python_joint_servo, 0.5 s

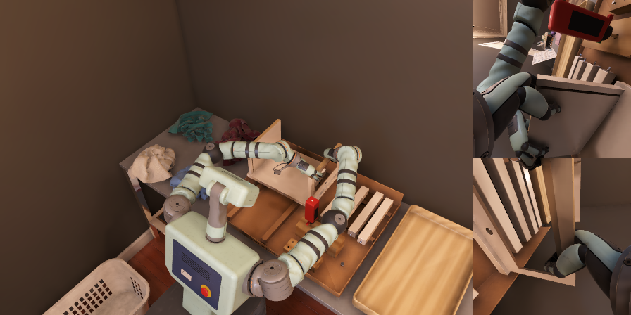R joints 103 33 -45 40 116 -73 -62, 774 -66 194, 58 7 -81, -5 100 5, 9, tips 7 28 103, 17 49 105, 2 50 105. L joints 108 44 -69 86 108 -45 -25, 628 -70 200, 49 -23 -84, 8 97 -22, 9, tips 9 -29 103, 17 -50 105, 0 -51 104. Torso joints 111. Base. Camera -333 -600 1373, 50 52 -69, 65 -75 -9
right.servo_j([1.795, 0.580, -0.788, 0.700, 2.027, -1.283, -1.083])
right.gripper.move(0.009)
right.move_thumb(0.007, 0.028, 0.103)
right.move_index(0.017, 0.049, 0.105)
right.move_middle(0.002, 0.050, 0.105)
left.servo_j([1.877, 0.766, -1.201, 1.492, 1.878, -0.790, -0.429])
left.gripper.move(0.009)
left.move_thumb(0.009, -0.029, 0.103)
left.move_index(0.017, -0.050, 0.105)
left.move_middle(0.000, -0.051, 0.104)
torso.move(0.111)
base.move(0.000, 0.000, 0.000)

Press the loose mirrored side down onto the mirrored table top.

right.servo_j([1.783, 0.559, -0.784, 0.662, 2.027, -1.282, -1.132])
right.gripper.move(0.000)
right.move_thumb(0.021, 0.073, 0.069)
right.move_index(0.015, 0.014, 0.081)
right.move_middle(0.004, 0.031, 0.094)
left.servo_j([1.841, 0.756, -1.192, 1.484, 1.880, -0.775, -0.488])
left.gripper.move(0.000)
left.move_thumb(0.021, -0.073, 0.069)
left.move_index(0.015, -0.017, 0.083)
left.move_middle(0.004, -0.033, 0.094)
torso.move(0.108)
